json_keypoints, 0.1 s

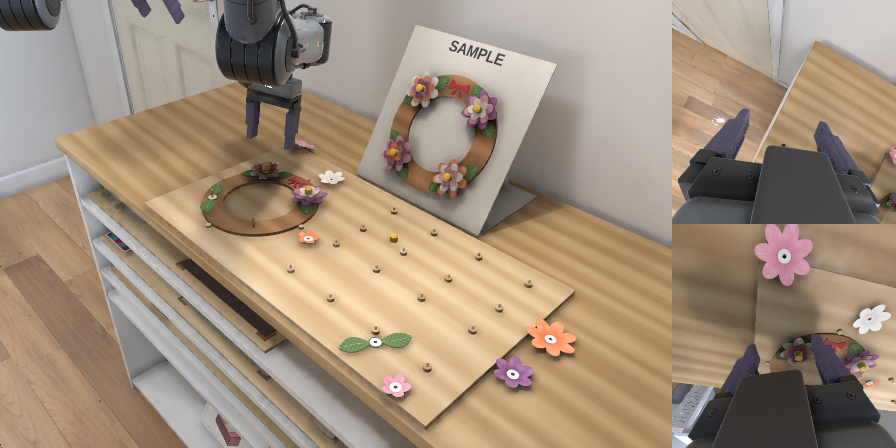R 341 -36 74, -16 5 -99, 8 -99 -7, 75. L 507 380 222, 45 0 -89, 0 -100 0, 94. Base. Camera -539 -684 612, 72 40 -57, 49 -87 0
{"right": {"points": [360.6, -42.3, 192.5, 337.0, 11.4, 77.5, 344.9, -83.2, 71.1]}, "left": {"points": [453.0, 380.3, 329.1, 507.3, 323.4, 222.0, 507.2, 437.4, 222.0]}, "base": [0.0, 0.0, 0.000]}

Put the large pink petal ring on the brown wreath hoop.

{"right": {"points": [417.0, -49.2, 192.6, 394.3, 6.5, 78.4, 392.9, -88.4, 72.0]}, "left": {"points": [453.2, 380.2, 329.0, 507.5, 323.2, 222.0, 507.4, 437.2, 222.0]}}
